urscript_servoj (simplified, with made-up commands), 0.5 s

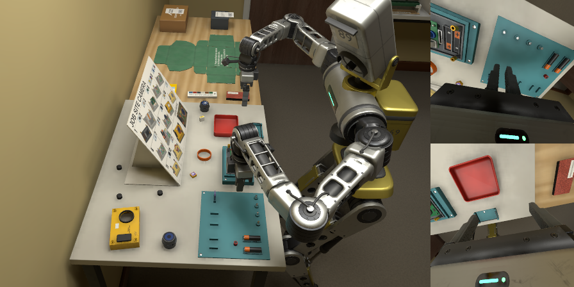R joints 97 69 -93 123 -86 92 -126, 362 -270 124, 1 0 -100, 1 -100 0, 110. L joints 77 50 -77 117 84 -96 -106, 388 181 86, 0 -1 -100, -14 99 -1, 14. Torso joints 377. Base. Camera 476 947 942, 0 -75 -67, -100 -3 4
right: servoj([1.6983, 1.1957, -1.6195, 2.1409, -1.4989, 1.6021, -2.2050])
right: rq_move(0)
left: servoj([1.3394, 0.8647, -1.3381, 2.0398, 1.4635, -1.6797, -1.8517])
left: rq_move(223)
set_torso([0.377])
set_base([0.000, 0.000, 0.0000])

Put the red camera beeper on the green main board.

left: servoj([1.2714, 1.1859, -1.2944, 1.9709, 1.4701, -1.6148, -2.1348])
set_base([0.000, 0.000, -0.0003])
